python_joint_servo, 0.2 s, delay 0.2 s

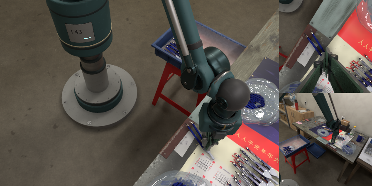R joints -33 46 143 0 90 43, 745 468 784, -1 0 -100, 17 98 0, 0. Torso joints 169. Camera 1083 197 1635, -55 5 -83, 9 100 0
arm.servo_j([-0.578, 0.811, 2.502, 0.006, 1.576, 0.751])
arm.gripper.move(0.000)
torso.move(0.169)

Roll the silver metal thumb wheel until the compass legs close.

arm.servo_j([-0.572, 0.809, 2.477, 0.003, 1.565, 0.746])
